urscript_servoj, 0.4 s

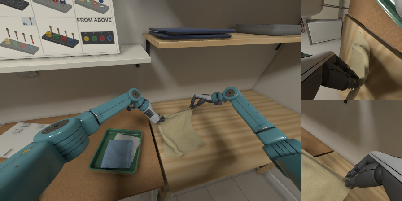R joints 40 49 -14 74 84 -63 -18, 586 -385 148, 7 38 -92, 95 26 18, 0, tips 15 45 125, 22 52 126, 2 46 125. L joints 81 -7 -80 42 113 -64 -148, 550 -158 144, 43 -64 -64, 90 32 29, 0, tips 13 -42 125, 21 -50 126, 3 -50 125. Torso joints 284. Base. Head -12 38. Camera 162 -18 592, 77 -16 -62, -21 -98 0
servoj([0.7067, 0.8534, -0.2361, 1.2980, 1.4589, -1.0975, -0.3182]) # right
rq_move(255) # right
set_thumb([0.015, 0.045, 0.125]) # right
set_index([0.022, 0.052, 0.126]) # right
set_middle([0.002, 0.046, 0.125]) # right
servoj([1.4220, -0.1171, -1.3940, 0.7389, 1.9737, -1.1150, -2.5767]) # left
rq_move(255) # left
set_thumb([0.013, -0.042, 0.125]) # left
set_index([0.021, -0.050, 0.126]) # left
set_middle([0.003, -0.050, 0.125]) # left
set_torso([0.284])
set_base([0.000, 0.000, 0.0000])
set_head([-0.2092, 0.6642])

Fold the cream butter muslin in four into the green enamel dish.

servoj([0.7880, 0.8124, -0.2619, 1.2046, 1.4402, -1.1065, -0.3603]) # right
set_thumb([0.019, 0.078, 0.109]) # right
set_index([0.018, 0.028, 0.114]) # right
set_middle([0.005, 0.038, 0.120]) # right
servoj([1.4423, -0.1626, -1.3737, 0.6385, 1.9705, -1.1105, -2.5697]) # left
set_thumb([0.019, -0.076, 0.109]) # left
set_index([0.019, -0.028, 0.115]) # left
set_middle([0.005, -0.040, 0.119]) # left
set_head([-0.2118, 0.6643])
